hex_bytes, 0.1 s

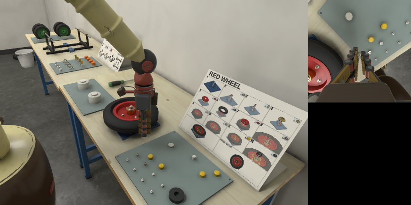R -24 517 644, 1 100 -1, -7 -1 -100, 7. Base. Camera 612, 1 52 86, 100 -3 0

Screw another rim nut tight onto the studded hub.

7B86E87C37FD80273BFFE800800800
